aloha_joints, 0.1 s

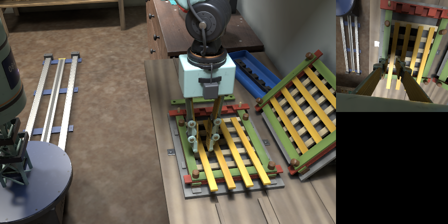R joints 33 52 92 -8 33 -117, 740 -497 70, 0 -9 -100, 100 0 0, 28. Torso joints 165. Camera 563 -1142 706, 10 77 -63, 99 -13 -1
[0.582, 0.911, 1.612, -0.137, 0.576, -2.038, 0.16, 0.165]

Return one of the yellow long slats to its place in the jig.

[0.583, 0.924, 1.612, -0.140, 0.563, -2.035, 0.16, 0.165]
